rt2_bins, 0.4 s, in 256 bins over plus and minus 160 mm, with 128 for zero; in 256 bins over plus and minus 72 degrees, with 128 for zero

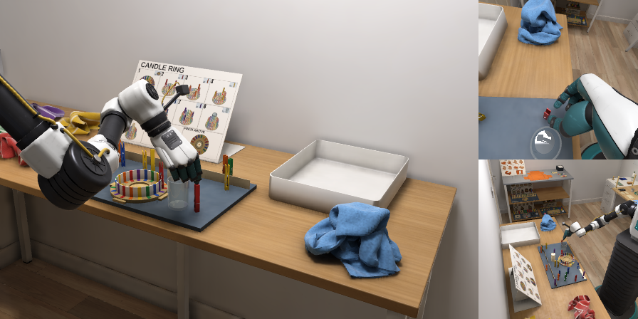R 356 -531 113, 40 -14 -91, -64 -75 -17, 6, tips 15 32 124, 16 62 125, 6 44 74, -10 40 66, -21 39 59. Base. Camera -733 -788 586, 93 12 -36, 14 -99 3

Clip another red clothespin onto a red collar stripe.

0 134 124 111 128 128 127 255 128 131 128 129 123 128 128 128 128 128 128 128 128 128 128 128 128 128
